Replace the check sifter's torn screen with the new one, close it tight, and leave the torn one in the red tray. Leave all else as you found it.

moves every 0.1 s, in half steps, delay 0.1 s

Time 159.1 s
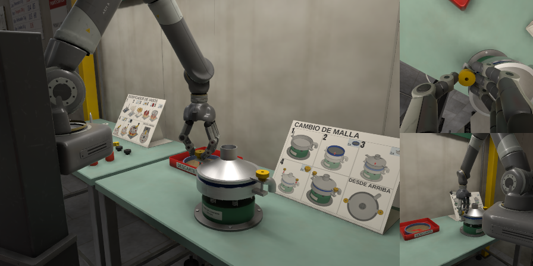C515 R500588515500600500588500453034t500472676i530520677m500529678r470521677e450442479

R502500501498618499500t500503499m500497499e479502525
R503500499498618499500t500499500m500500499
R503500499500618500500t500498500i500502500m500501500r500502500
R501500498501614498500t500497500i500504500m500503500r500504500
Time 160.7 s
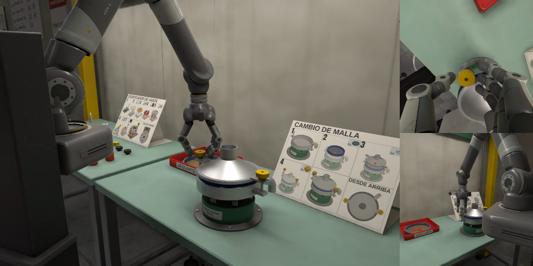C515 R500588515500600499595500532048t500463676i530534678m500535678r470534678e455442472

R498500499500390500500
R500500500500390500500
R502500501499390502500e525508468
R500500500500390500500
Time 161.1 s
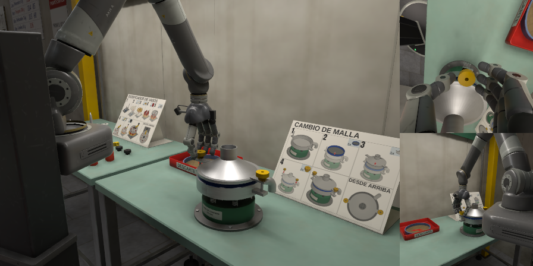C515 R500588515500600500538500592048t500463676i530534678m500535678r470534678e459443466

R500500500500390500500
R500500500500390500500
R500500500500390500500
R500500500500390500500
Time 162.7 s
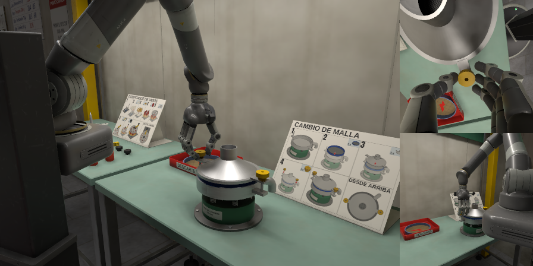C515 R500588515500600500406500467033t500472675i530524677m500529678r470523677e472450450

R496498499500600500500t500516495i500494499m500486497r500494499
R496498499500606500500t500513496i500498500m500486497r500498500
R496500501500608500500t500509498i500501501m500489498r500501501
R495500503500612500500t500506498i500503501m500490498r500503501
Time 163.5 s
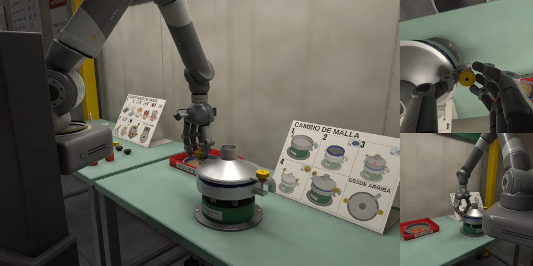C515 R500588514500600500470500595034t500471676i530522677m500529679r470521678e461444463

R499500502500612500500t500501499m500496499r500503500
R500500500500612500500i500502500r500502500
R500500500500610500500t500505499i500499500m500495499r500499500
R500500500500610500500t500508498i500498500m500494499r500497500
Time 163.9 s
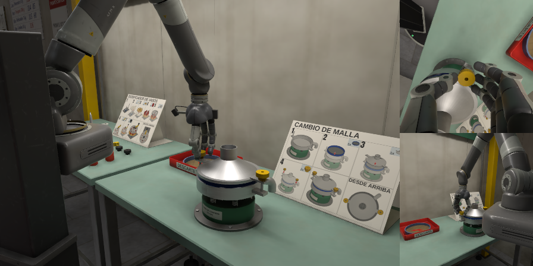C515 R500588515500600500553500585035t500470676i530525677m500528678r470524678e457442470

R500500500500610500500t500513497i500495499m500491498r500495499e484498522
R500500500500610500500
R502500501500610500500t500510497
R502500501498612499500t500506498i500501500m500493498r500501500
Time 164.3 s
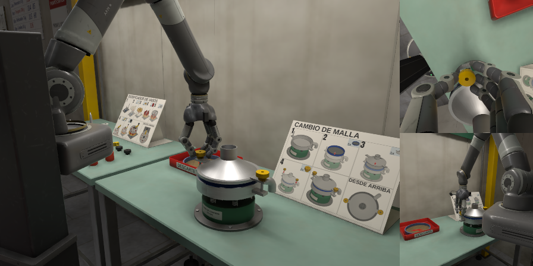C515 R500588515500600500599500516033t500472676i530521677m500528679r470520677e453442475

R502500501498614499500t500504499i500502501m500494499r500502501
R502500501500616500500t500502499i500503501m500495499r500503501
R503500499500616500500i500503501e483502522
R501500498500616500500t500502500
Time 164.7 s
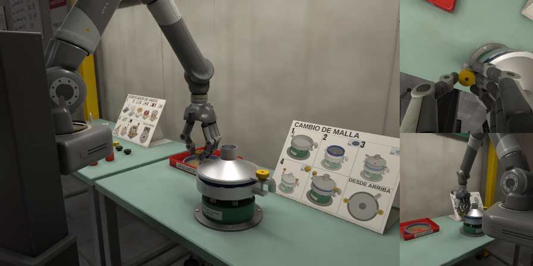C515 R500588515500600500575500434034t500471676i530522677m500528679r470521678e448442481

R500500500500616500500m500496499r500501500
R500500500498616499500t500501500i500499500m500499500
R500500500498612499500t500500499i500499500m500501500
R500502500500544500500t500499500i500501500m500502500r500501500
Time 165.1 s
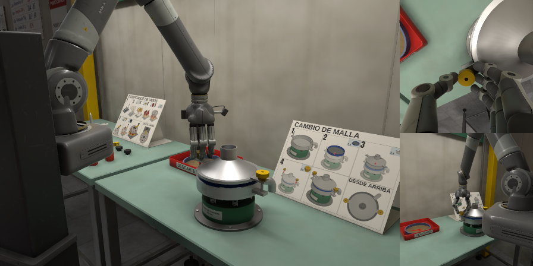C515 R500588515500600500495500400035t500470676i530523678m500528679r470522678e443443488

R500502500500450500500t500497500i500503500m500503500r500503500
R501500498500396500500t500496500i500505500m500504500r500504500
R500498500500384500500t500493500i500509500m500505500r500510500e524494464
R498498499500382500500m500504499r500509500
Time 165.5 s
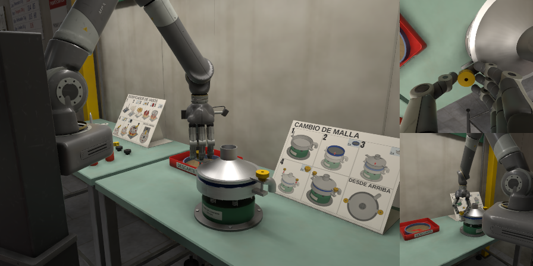C515 R500588515500600500533500406042t500467676i530526678m500532679r470525678e447442483

R500500500500382500500t500497499i500506500m500502499
R500502500500384500500
R500500500500384500500t500501500
R500498500502386501500
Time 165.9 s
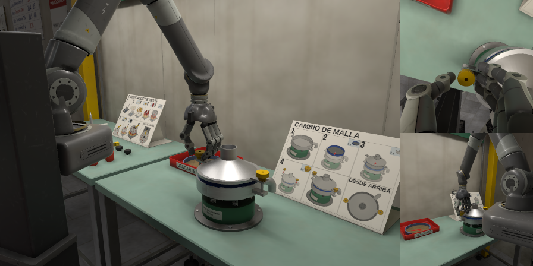C515 R500588515500600500595499468048t500463675i530533678m500535678r470533678e451442477

R500500500501388503500
R500500500500390500500r500501500
R500500500500390500500e524502472
R500500500500390500500
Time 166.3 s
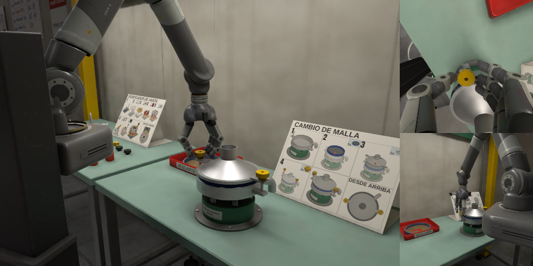C515 R500588515500600500586500551048t500464676i530534678m500535678r470534678e455442471

R501500498500390500500
R500500500500390500500
R500500500500392500500
R500500500500390500500
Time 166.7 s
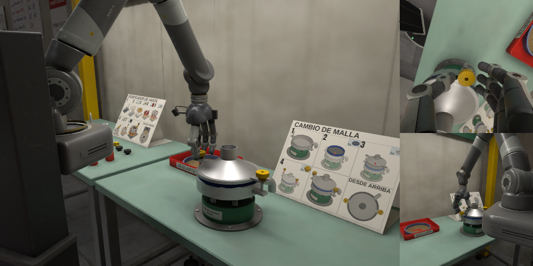C515 R500588515500600500518500598048t500464676i530534678m500535678r470534678e460443466

R500500500500390500500
R500500500500390500500e525512468
R500500500500390500500
R501500498500390500500
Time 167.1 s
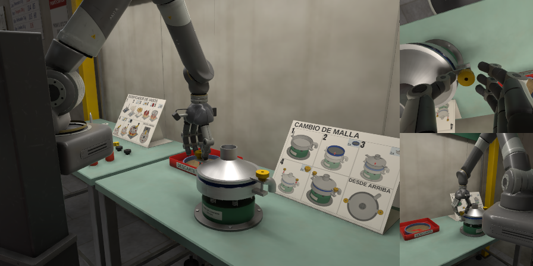C515 R500588515500600500437500578048t500464676i530534678m500535678r470534678e465445459

R500500500500392500500
R500500500500396500500t500504500i500498500m500497500r500497500
R500500500500396500500t500505500i500496500m500495500r500496500
R500500500500396500500t500505500r500496500
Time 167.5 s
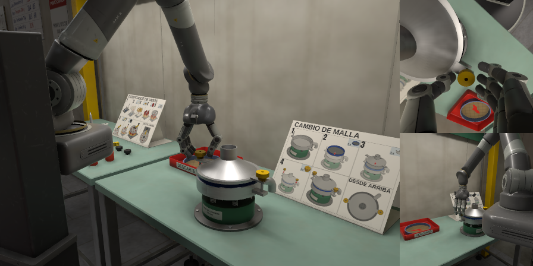C515 R500588515500600500400500506045t500465676i530533678m500533678r470533678e469448453

R500500500500426500500t500505500i500496500m500495500r500496500
Rt500504500i500496500m500495500r500496500
R499502502500496500500i500496500r500496500
Rt500502499i500501500m500499499r500501500
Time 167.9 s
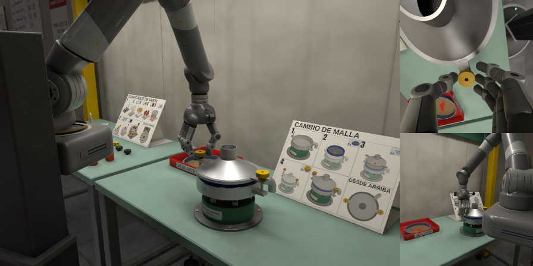C515 R500588515500600500407500464036t500470676i530528678m500529678r470528678e471449451

R500500500500502500500t500513496i500496499m500494498r500496499
R500500500500532500500t500522492i500492498m500489497r500491498
R498500499500576500500t500523491i500490497m500487496r500490497e487492515
R496500499500602500500t500521492i500492498m500485496r500492498
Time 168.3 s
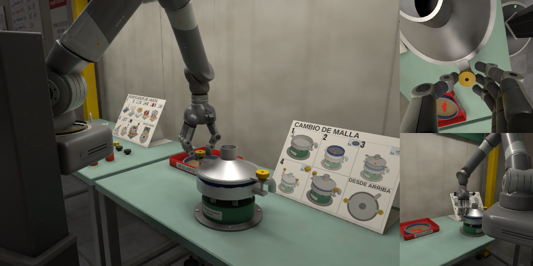C515 R501588515500600500402500481033t500474675i530523676m500529678r470523677e470449453

R494498500500608500500t500517494i500497499m500486497r500497499
R494498500500608500500t500512497i500501501m500488498r500501501
R495500503500610500500t500509497i500504501m500490498r500504501
R495500503500612500500t500506499i500505502m500491499r500505502
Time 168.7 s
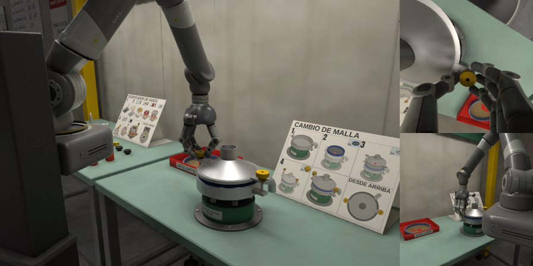C515 R501588514500600500419500559033t500474675i530519675m500530678r470519675e465446459

R497500503498612499500t500505499i500505502m500493499r500505502
R499500504498612499500t500504499r500504501
R499500504500612500500t500504499i500503501m500494499
R499500502500612500500t500503499m500495499r500502500e484494522
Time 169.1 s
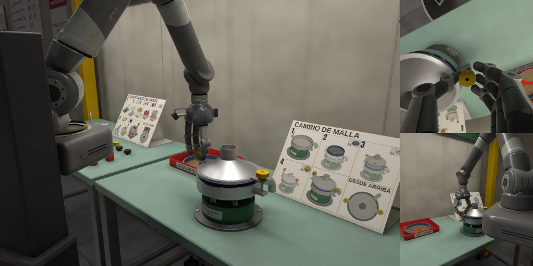C515 R500588514500600500490500600034t500472676i530524677m500529679r470524677e460443465

R499500502500612500500i500502500
R501500503500612500500t500505499i500501500m500494499
R502500501500612500500t500507498i500499499m500493498r500499500
R502500501501612498500t500509497i500498499m500493498r500498500
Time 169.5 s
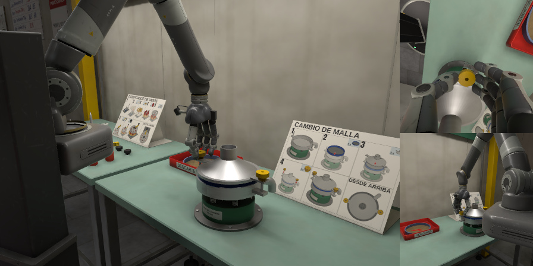C515 R500588515499600500569500572034t500471676i530525678m500528679r470525677e456442471

R500500500501610498500
R502500501500610500500
R502500501500612500500
R503500499500614500500
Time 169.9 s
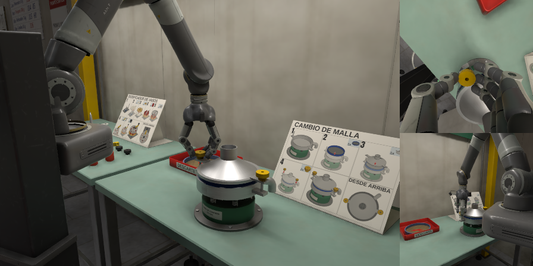C515 R500588515500600500600500495033t500472676i530524677m500528678r470523677e451442477

R503500499500616500500e484500524
R503500499500618500500
R501500498500616500500
R501500498498616499500t500508498
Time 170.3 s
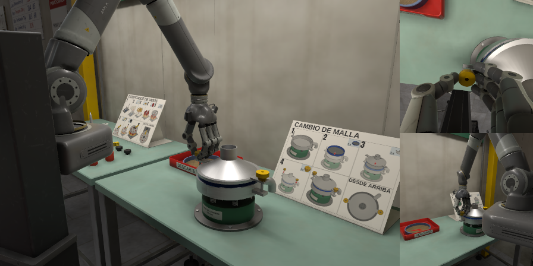C515 R500588515500600501558500418033t500472676i530524677m500528678r470523677e447442483

R501500498497616501500t500503499m500497499
R501500498500614500500t500499500m500501500e481506526
R499500497500544500500t500498500i500502500m500502500r500502500
R499500497500448500500t500497500i500504500m500503500r500504500
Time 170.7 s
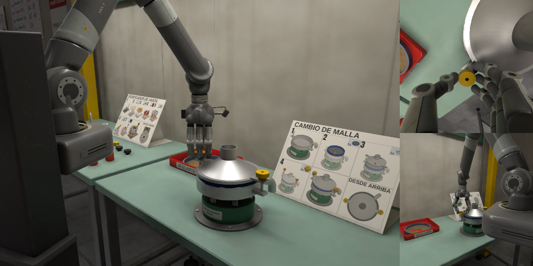C515 R500588515500600500480500402036t500471676i530524677m500530678r470523677e444443488

R501500498500396500500t500496500i500505500m500504500r500505500
R501500498500384500500t500494500i500507501m500504500r500508501
R498500499500384500500t500494500i500506501r500507501
R499500502500384500500t500496500i500505501
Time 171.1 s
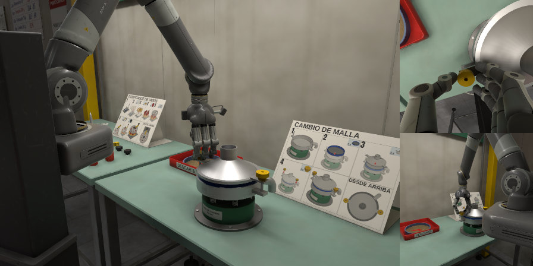C515 R500589514500600500553500415045t500466676i530530677m500534678r470530678e448442482

R500500500500382500500t500499500r500503500
R500500500500384500500e525500466
R500500500499384502500i500501500
R500500500499386502500
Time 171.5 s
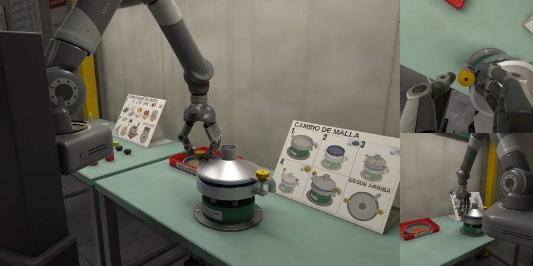C515 R500589515501600500599499490048t500463676i530533678m500534678r470534678e453442476

R500500500502386501500
R500500500502388501500
R501500498500390500500
R500500500500390500500
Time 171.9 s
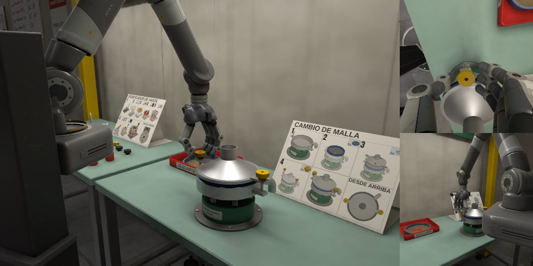C515 R500589515500600500572500570048t500464676i530534678m500534678r470534678e457443470

R500500500500390500500
R500500500500390500500
R500500500500390500500
R500500500500390500500e525510468
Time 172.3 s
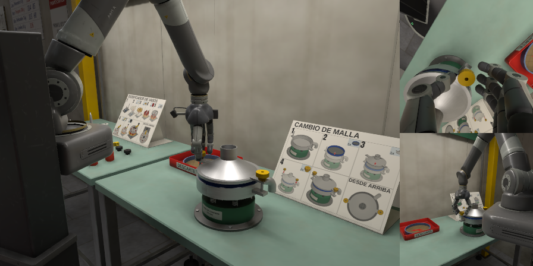C515 R500589515500600500494500600048t500464676i530534678m500534678r470534678e461444464

R500500500500390500500
R500500500500390500500
R500500500500392500500
R500500500500394500500
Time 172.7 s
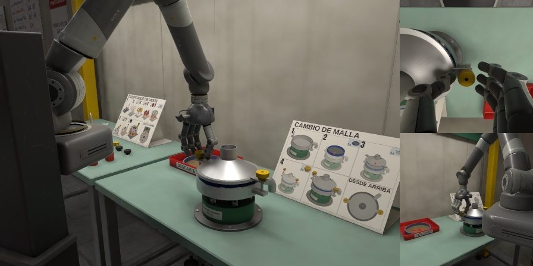C515 R500589515500600500421500561048t500464676i530534678m500534678r470534678e466446457

R500500500500394500500t500505500i500496500m500495500r500496500
R500500500500394500500m500494500r500495500
R500500500500398500500t500505500i500496500
R500500500500432500500t500505500i500496500m500494500r500495500e515512480
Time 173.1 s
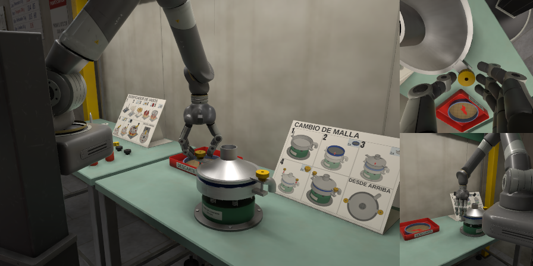C515 R500589515500600500401500484040t500467676i530531678m500530678r470530678e471449452

R500500500500474500500t500505500i500496500r500496500
Rt500503499i500499500m500497499r500499500
Rt500513495i500495498m500492497r500495498
R500500500500504500500t500521492i500491497m500487496r500491497
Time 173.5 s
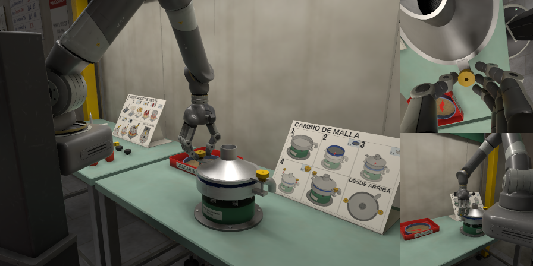C515 R500589515500600500407500463035t500470676i530527678m500528679r470527678e472450450

R498500499500538500500t500519493m500488496
R498500499500580500500i500494499m500486496r500494499
R496498499500602500500t500515495i500498500
R496498501500608500500t500512497i500501501m500488498r500500501
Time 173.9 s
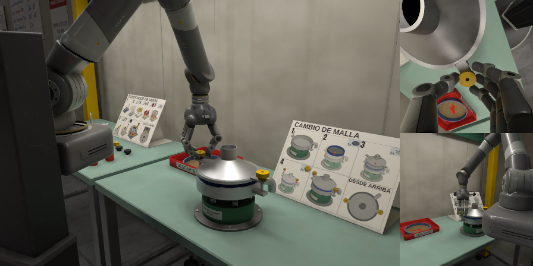C515 R501589515500600500400500502032t500474675i530519675m500529678r470518675e469448454

R496500501498608499500t500509498i500503501m500490498r500503501
R496498501498610499500t500507498i500504501m500491498r500504501e479488527
R497500503500612500500t500504499i500505501m500493498r500505501
R497500501500612500500t500503499i500504501r500505501
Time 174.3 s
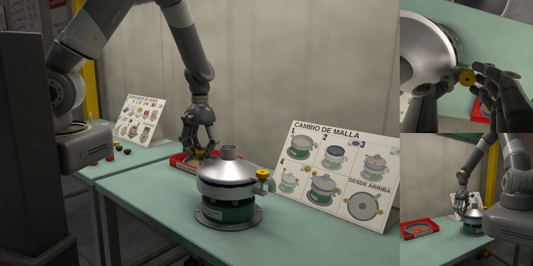C515 R500589514500600500434500576033t500473675i530521676m500529679r470520676e465445460

R499500502500614500500i500503501m500493498
R499500502501612498500t500505498i500501500m500492498r500501500
R499500502500610500500t500509497i500498500m500491498r500498500
R501500503500610500500t500511497m500490498r500497500
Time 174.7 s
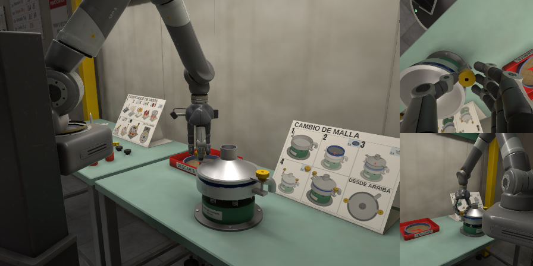C515 R500589514500600500515500599034t500472676i530524677m500528678r470524677e459443467

R502500501500610500500t500513496i500496499m500489497r500496499
R502500501500610500500t500512496i500498499
R502500501500612500500t500510497m500491498r500500499e484496524
R502500501498614499500t500508498i500501501m500492499r500502501
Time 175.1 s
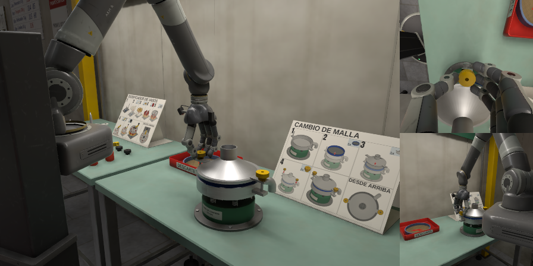C515 R500589515500600500584500554033t500472675i530521676m500528678r470520676e455442473

R502500501498614499500t500507498i500502501m500492498
R502500501500616500500
R503500499501616498500t500506498i500502500r500501500
R503500499500616500500t500505499m500493498r500501500e482500524
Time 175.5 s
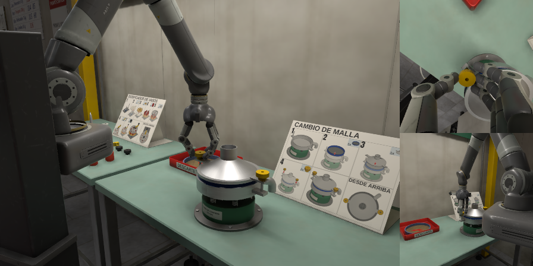C515 R500589515500600500595500468033t500472675i530523677m500528678r470523677e450442479

R501500498500616500500
R501500498500616500500t500507498m500492498
R501500498500616500500t500507498i500499500m500494499r500499500
R501500498498616499500t500503499m500498499r500499500
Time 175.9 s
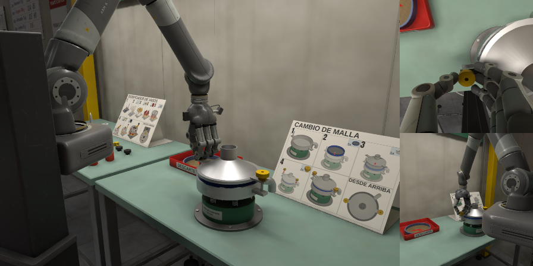C515 R500589515500600501534501406034t500471676i530524677m500528678r470523677e446442485

R501500498498604499500t500499500i500501500m500501500r500501500e481504526
R498500499500526500500t500498500i500503500m500502500r500503500
R499500497500434500500t500496500i500504500m500503500r500504500
R501500498500390500500t500496500i500505500m500504500r500505500
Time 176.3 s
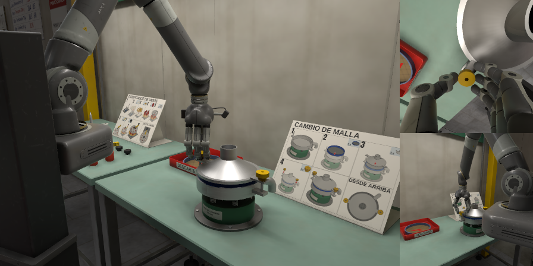C515 R500589515500600500494500400037t500470676i530525677m500530678r470524677e445443486

R500500500500382500500t500494500i500507501m500504500r500508501
R499500502500384500500i500506501r500507501
R500500500500384500500t500497500i500505501
R500498500500384500500t500499500r500503500
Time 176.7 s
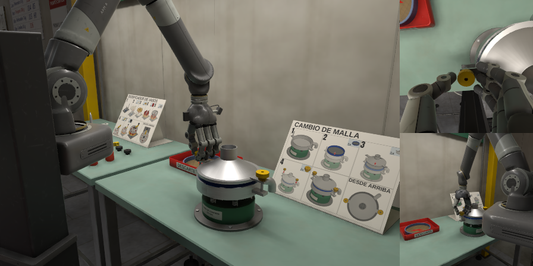C515 R500589515500600500574500433047t500464676i530532678m500534679r470532678e449442480

R500498500500384500500
R500500500499384502500e525502466
R500502500499384502500
R501500498500386500500
